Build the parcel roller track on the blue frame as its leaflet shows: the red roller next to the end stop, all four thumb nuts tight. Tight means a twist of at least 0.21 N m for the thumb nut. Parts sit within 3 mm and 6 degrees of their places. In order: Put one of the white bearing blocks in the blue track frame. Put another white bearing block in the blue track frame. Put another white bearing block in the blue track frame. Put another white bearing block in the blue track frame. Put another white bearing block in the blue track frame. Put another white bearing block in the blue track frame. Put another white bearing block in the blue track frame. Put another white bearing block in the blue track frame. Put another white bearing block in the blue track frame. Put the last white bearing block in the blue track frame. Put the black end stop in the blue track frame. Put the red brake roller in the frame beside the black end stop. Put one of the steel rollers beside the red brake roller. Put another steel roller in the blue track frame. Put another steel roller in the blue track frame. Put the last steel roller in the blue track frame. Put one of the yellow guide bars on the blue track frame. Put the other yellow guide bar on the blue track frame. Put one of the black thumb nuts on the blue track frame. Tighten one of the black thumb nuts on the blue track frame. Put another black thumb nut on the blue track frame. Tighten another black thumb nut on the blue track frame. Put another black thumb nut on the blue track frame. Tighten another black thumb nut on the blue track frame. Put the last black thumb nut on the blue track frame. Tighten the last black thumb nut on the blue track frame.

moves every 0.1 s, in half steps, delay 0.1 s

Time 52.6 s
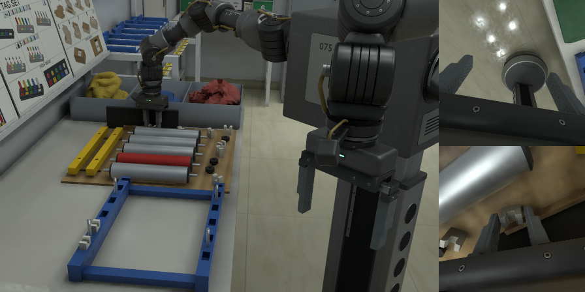C523 R443665679500600500407500536036e491557668 L543592402500600500432500573110e603509416

R500500500500500500464
hold
hold
hold
hold
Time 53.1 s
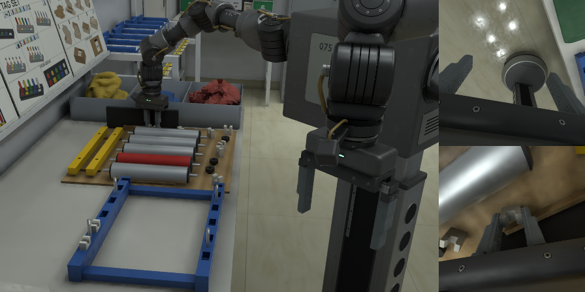C523 R443665679500600500407500536029e492557668 L543592402500600500432500573110e603509416

hold
hold
Re493488495
Re489480492
Re484476488
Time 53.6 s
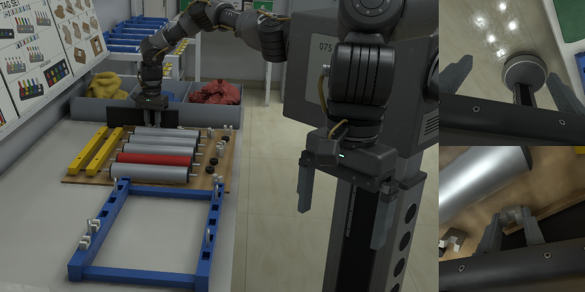C523 R443665680500600500407500536029e491557668 L543592402500600500432500573110e603509416

Re486480490
Re484482488
Re484484488
Re486482488
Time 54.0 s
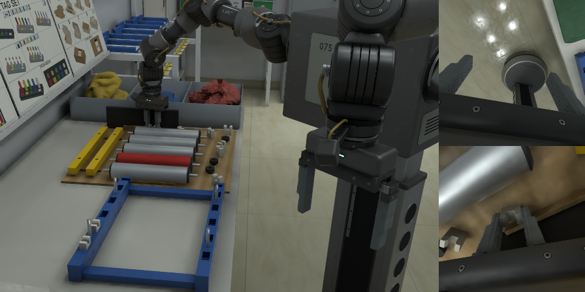C523 R443665679500600500407501536029e488553665 L543592402500600500432500573110e603509416

Re484482486
Re482484484
hold
R500490498e493482491
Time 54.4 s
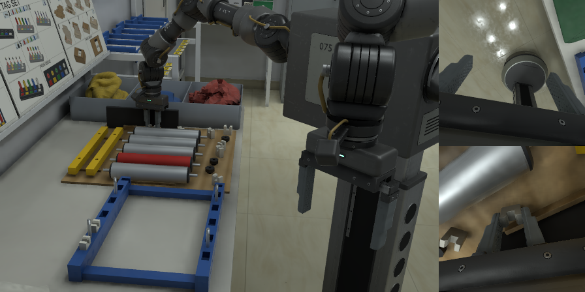C523 R443665679500600500407501536029e485549662 L543592402500600500432500573110e603509416

R497466494e503466495
R496438486
R491414467
R488412443500504500500
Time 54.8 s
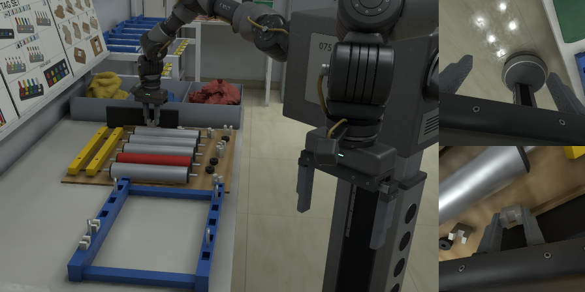C523 R443657678500600500407500536029e485543661 L543591402500600500432500573110e603509416

R480424420500516500500
R474444401500528500500
R470466389500534498500
R470482387500534498500
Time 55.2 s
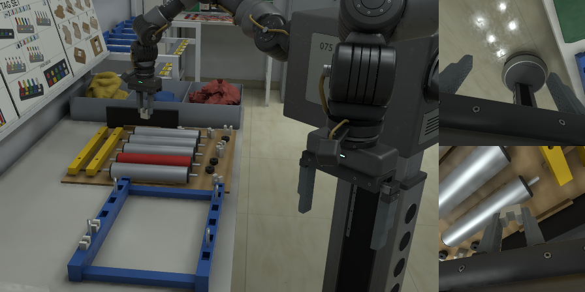C523 R438643661499600500412499547029e488534661 L543592402500600500432500573110e603509416

R469494383500532500500
R469498381500530500500e466548489
R471502381500528500500e460564486
R473502381500528500500
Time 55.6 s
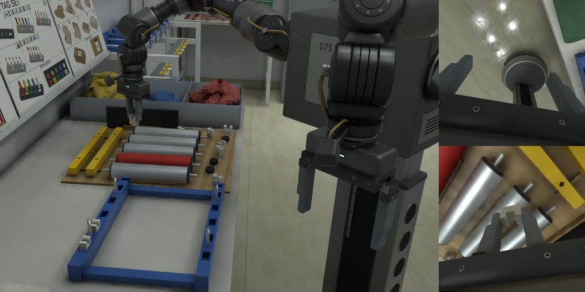C523 R433642638500600500424500565029e483539658 L543592402500600500432500573110e603509416

R475502378500528500500
R481502396500524500500
R490502431500516500500
R497500468500508500500
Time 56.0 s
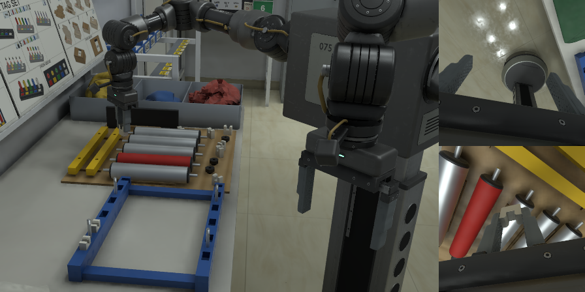C523 R428642616500600500437500578029e473555653 L543592402500600500432500573110e603509416

R500500484498504500500
R500500486498504500500
R500504486
R500504486500504500500
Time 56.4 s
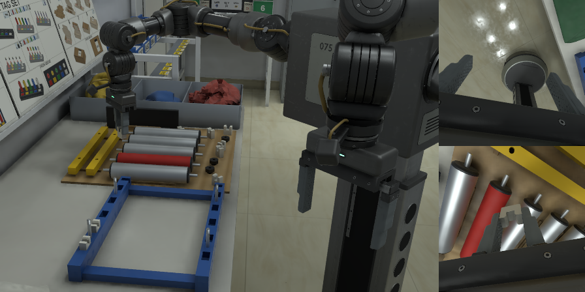C523 R428643612500600500440500580029e471560651 L543591402500600500432500573110e603509416

R498502484500504500500
R497500482
R499502482500502500500e493516491
R499502482500504500500e493510493
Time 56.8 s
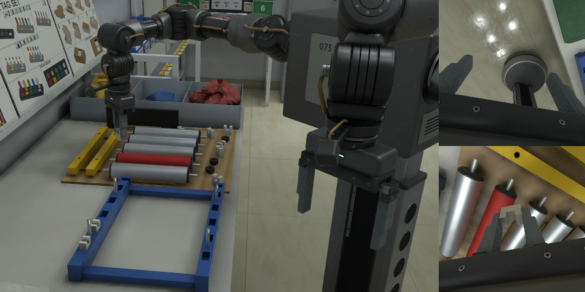C523 R428643609500600499441500581029e470563650 L543592402500600500432500573110e603509416

R498498484e490488489 Le500498500
R496496484500504500500e488486488 Le500508500
R498496484e488488490
R497494482502504500500e488488488
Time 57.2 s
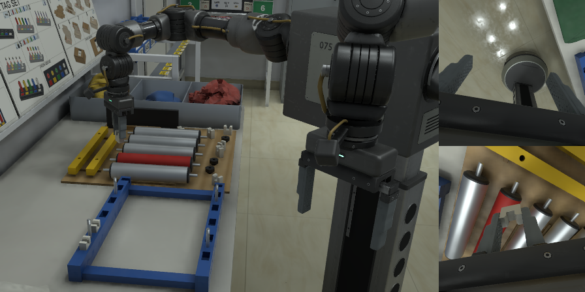C523 R427644606500600499443501582029e468564648 L543592402500600500432500573110e603510416

R497490480502506500500e488484484
R495494454502512500500e474486471
R494498418500520500500e458490447
R494502388500526500500e449488426
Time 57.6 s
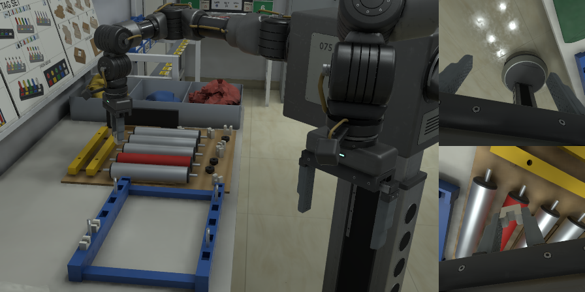C523 R427643600500600500448500585029e466562645 L543591402500600500432500573110e603510416

R499502377500528500500e445482413 Le502500500
R502502374500528500500e448472406
R507500378500528500500e454466402
R509500380500528500500e459470397
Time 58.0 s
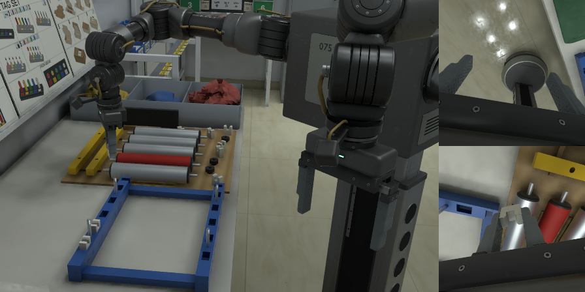C523 R427644576500600500465500594029e456558629 L543592402500600500432500573110e603510416

R511500381500528500500
R513504379498528500500e471488395
R513504379498530500500e477486394
R513506381500532500500e482490389
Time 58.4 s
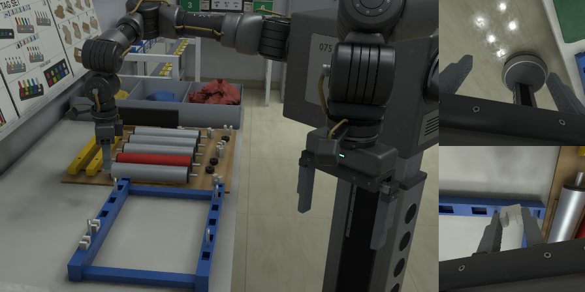C523 R429644553500600500484500599029e448554608 L543591402500600500432500573110e603510416

R513510381500536500500e488502389
R514518387500532500500e493512396
R512528397498522500500e500520401
R509534424498512500500
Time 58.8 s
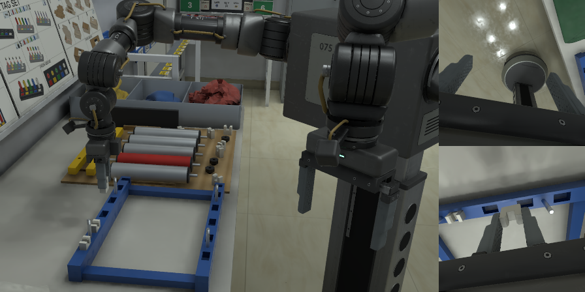C523 R431647529500600500506500600029e446554586 L543592402500600500432500573110e603510416

R505538453
R503530477
R501516492
hold
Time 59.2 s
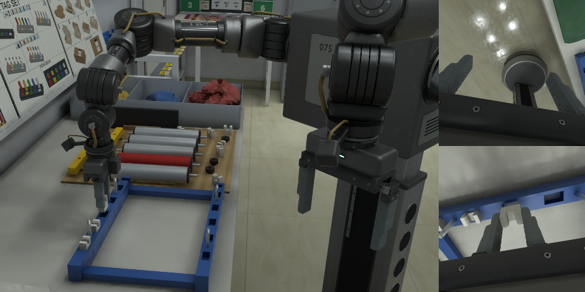C523 R432653521500600500509500600029e446558575 L543592402500600500432500573110e603510416

hold
R500500500
R502506500
R502512502
R502514502
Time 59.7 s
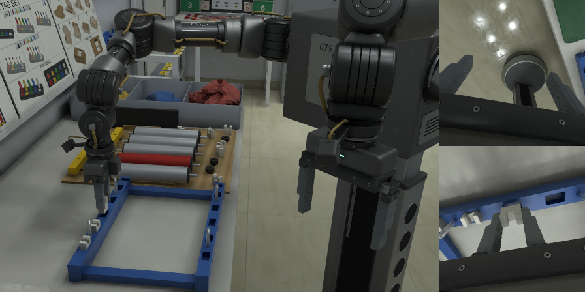C523 R433654520500600500509500600029e446559574 L543592402500600500432500573110e603510416

R500512502
R500514500
R500516500
R502518500
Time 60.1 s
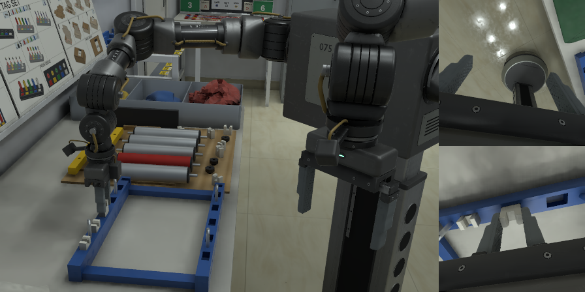C523 R433657521500600500509500600029e446560574 L543592402500600500432500573110e603510416

R500518500
R500514500
hold
hold
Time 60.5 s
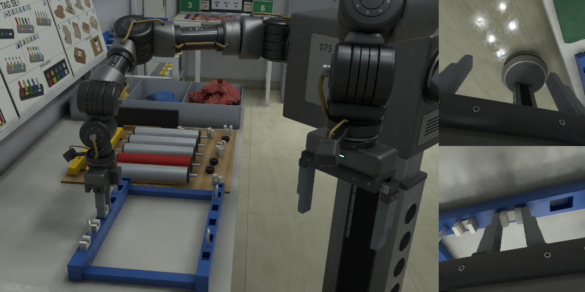C523 R433660520500600500509500600029e446563573 L543592402500600500432500573110e603510416

R500500500502500500510
R500500500502500500509
hold
R500500502
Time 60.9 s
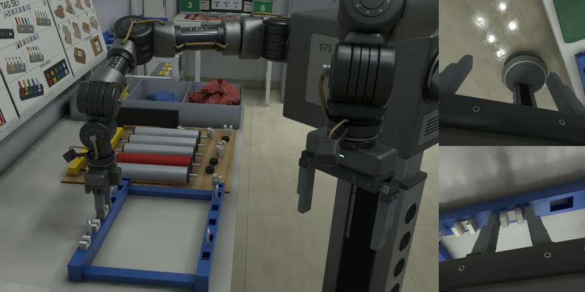C523 R433660520500600500509500600039e446563573 L543592402500600500432500573110e603510416

R500496502
R500474500
R500446502
R504430512
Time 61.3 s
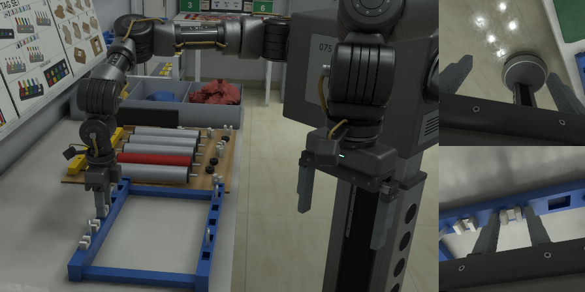C523 R433657521500600500509500600038e446562573 L543592402500600500432500573110e603510416

R508432527500504500500
R514452559500510500500
R521476588500516500500
R526494609500520500500e502494613
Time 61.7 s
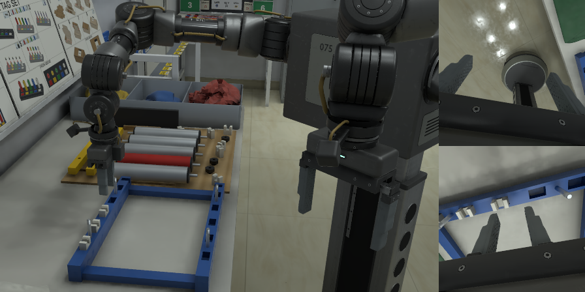C523 R435646528500600500513500599038e446555581 L543592402500600500432500573110e603510416

R527500615500520500500e508498616
R529502619500520498500e517502617
R531504621500520498500
R531502619500520500500
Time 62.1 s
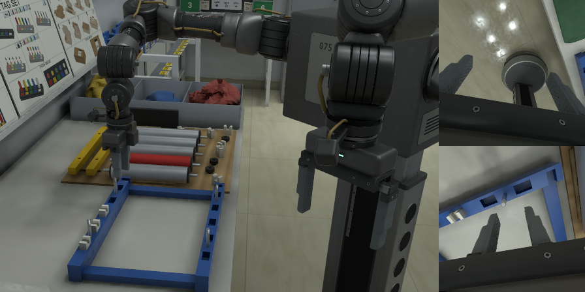C523 R440646551500600500527500596038e447555604 L543592402500600500432500573110e603510416

R529502619502520500500
R529502619502522500500
R529504619500520498500
R529502619500520498500
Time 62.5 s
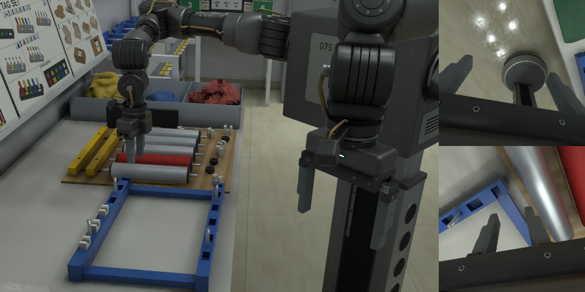C523 R446646577500600500542500591038e458559633 L543592402500600500432500573110e603510416

R529502619500520500500
R529502619502522500500
R529504617502522500500
R529502617500520500500
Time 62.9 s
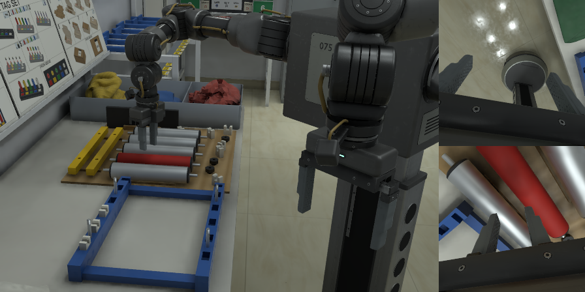C523 R452647601500600500555500584038e474564654 L543592402500600500432500573110e603510416

R529502619500520500500e599508583
R529502619500520500500e597490571
R529502621502520500500e595466559 Le502500500
R529502617502520500500e590452550
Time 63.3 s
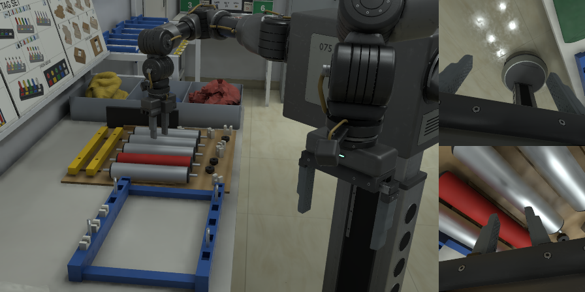C523 R457647622500600499564501577038e489564666 L543591402500600500432500573110e603510416

R529502619502522500500e580436535
R527502619500522500500e579438529
R527502619500522500500e576458525
R529508619500524500500
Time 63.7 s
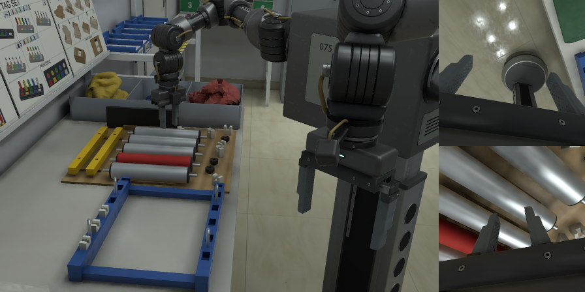C523 R462648645500600500575500567038e506553675 L543592402500600500432500573110e603510416

R529514617500526502500
R528526609500522500500
R524532596502514500500
R516538566e515520506
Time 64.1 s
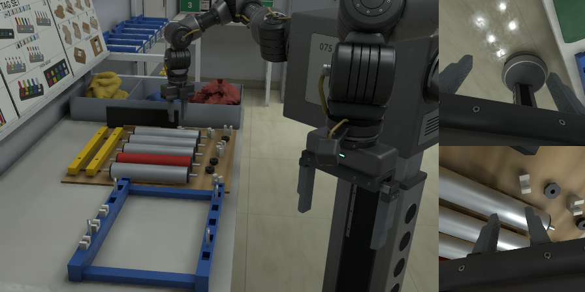C523 R468651667500600499584500554038e518550678 L543591402500600500432500573110e603510416

R510536539e509522505
R502526516e505516503
R501512506e498504500
R500502500
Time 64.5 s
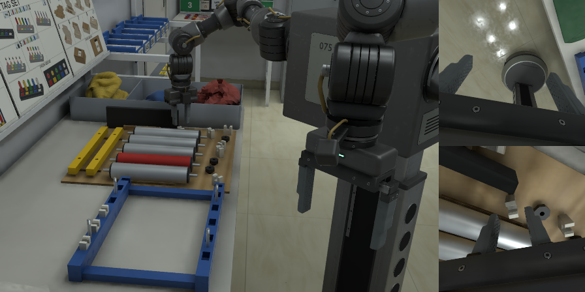C523 R469657675500600500585500553038e520554679 L543592402500600500432500573110e603510416

R500500500500502500500
hold
R500500500
hold
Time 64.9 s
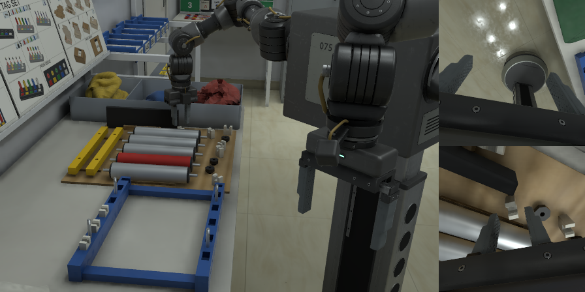C523 R469658675500600500585500552038e520554679 L543592402500600500432500573110e603510416

R500508500500500500496
R500524500
R500536500
R500538500
R500528500
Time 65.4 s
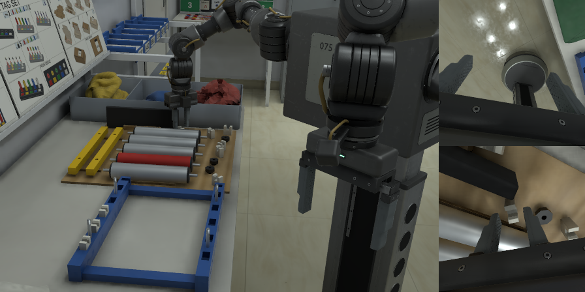C523 R469663675500600500585500552034e518557679 L543592402500600500432500573110e603510416

hold
hold
hold
hold
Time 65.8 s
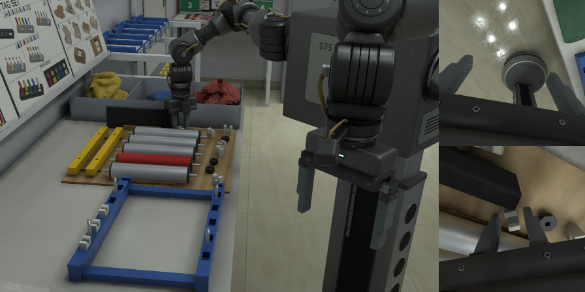C523 R469665675500600500585500552034e517558678 L543592402500600500432500573110e603510416

R500500500500500500466
hold
hold
hold
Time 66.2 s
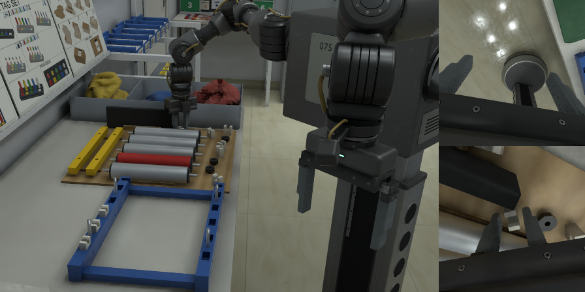C523 R469665675500600500585500552024e517558678 L543592402500600500432500573110e603510416

hold
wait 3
R500498500 L500496500
R502488500e504490501 L500488500e500488502
R502474500e504476501 L500474500e500474500
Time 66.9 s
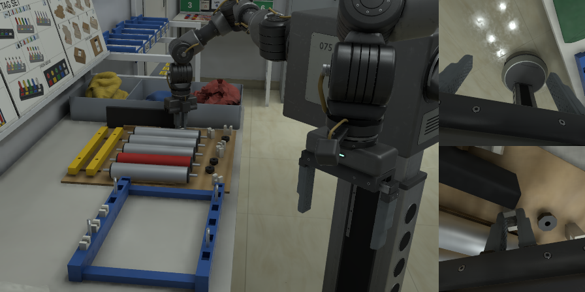C523 R469664675500600500585500552015e518557679 L543591402500600500432500573110e603509416

R500460500e502462500 L502462500e500460500
R500450500e500452500 L502452500e500454500
R500440500e504444499 L500442500e501448504
R500444500e504446501 L500442500e500450502
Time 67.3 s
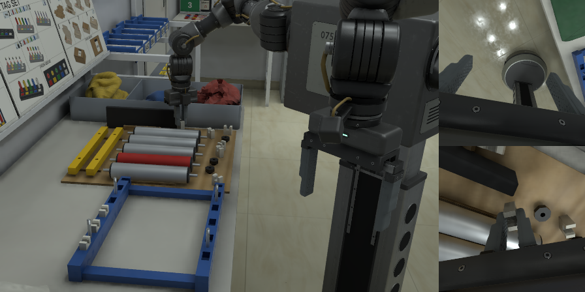C523 R469657675500600500585500552015e518551679 L543583402500600500432500573110e603503416

R500452500e502452500 L500450500e500452502
R500456500e500456500 L502456500e500456500
R500458500e500458500 L500458498e500456500
R500456500e500456500 L500458498e500456498
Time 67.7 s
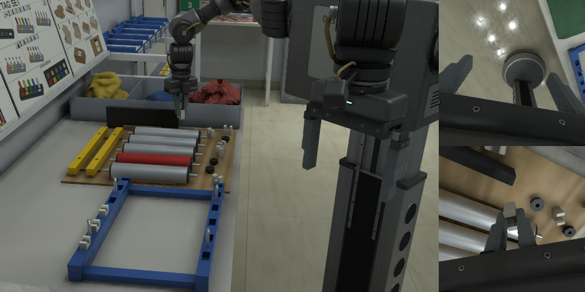C523 R469647675500600500585500552015e518541679 L543573402500600500432500573110e603493416

R500452500e500452500 L500454500e500452500
R500452500e500452500 L500454500e500454500
R500456500e500456500 L502456500e500456500
R500458500e500456500 L500456500e500458500
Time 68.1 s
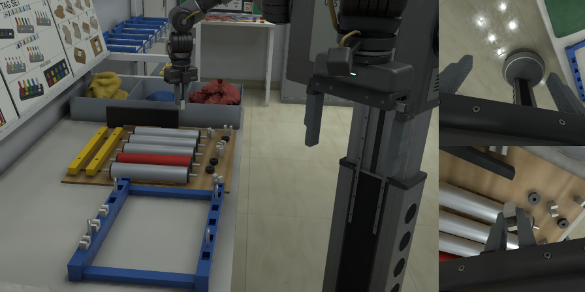C523 R469638675500600500585500552015e518532679 L543564402500600500432500573110e603484416

R500458498e500458500 L500458500e500458500
R500456498e502456500 L500456500e500458500
R500458500e502458500 L502460500e500458498
R502468502e498462500 L502468500e499460496
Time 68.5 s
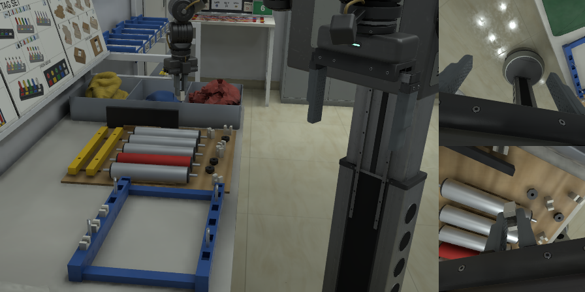C523 R469629675500600500585500552015e518524679 L543555402500600500432500573110e603476416

R502480500e498474500 L500480500e499472496
hold
hold
hold
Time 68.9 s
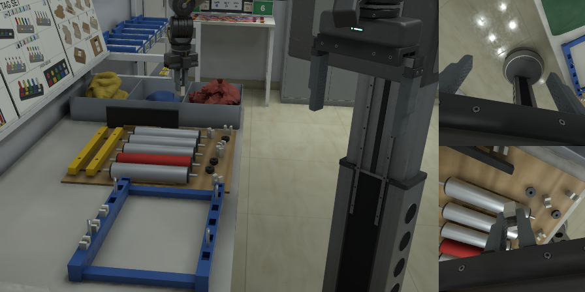C523 R469626675500600500585500552015e518518679 L543552402500600500432500573110e603470416

hold
L502498500
R500498498
R493500477500502500500
R487504449500506500500
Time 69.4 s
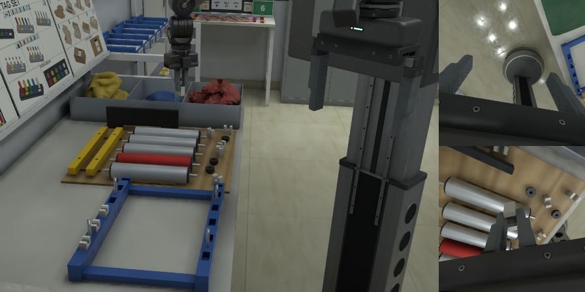C523 R469626675500600500585500552015e518519679 L543552402500600500432500573110e603470416

R478506418500510500500
R473508399500514500500
R470508387500516500500e445524482
R471510385500516500500
